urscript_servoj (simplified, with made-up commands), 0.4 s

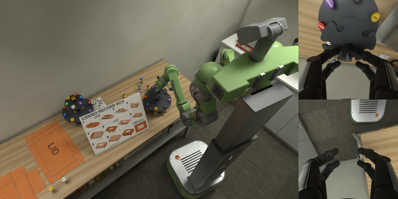R joints 13 -34 61 91 105 165 2, 373 -265 147, 0 0 -100, 0 100 0, 46, tips 18 -31 146, 18 31 147, -18 31 147, -18 -31 147. L joints 4 -24 45 112 117 142 50, 445 254 208, 37 15 -92, -40 92 -1, 41, tips 18 28 146, 18 -29 146, -18 -28 146, -18 28 146. Torso joints 773. Base. Camera -383 772 1324, 54 -30 -79, -44 -90 4
right: servoj([0.2275, -0.5968, 1.0663, 1.5932, 1.8340, 2.8744, 0.0355])
right: rq_move(163)
right: set_thumb([0.018, -0.031, 0.146])
right: set_index([0.018, 0.031, 0.147])
right: set_middle([-0.018, 0.031, 0.147])
right: set_ring([-0.018, -0.031, 0.147])
left: servoj([0.0682, -0.4257, 0.7773, 1.9566, 2.0425, 2.4758, 0.8808])
left: rq_move(172)
left: set_thumb([0.018, 0.028, 0.146])
left: set_index([0.018, -0.029, 0.146])
left: set_middle([-0.018, -0.028, 0.146])
left: set_ring([-0.018, 0.028, 0.146])
set_torso([0.773])
set_base([0.000, 0.000, 0.0000])

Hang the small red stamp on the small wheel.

right: servoj([0.2282, -0.5990, 1.0668, 1.5955, 1.8342, 2.8743, 0.0349])
right: rq_move(162)
left: servoj([0.0345, -0.5127, 0.8387, 2.0091, 1.9795, 2.5377, 0.8551])
left: rq_move(171)
left: set_thumb([0.018, 0.029, 0.146])
set_base([0.000, 0.000, 0.0001])
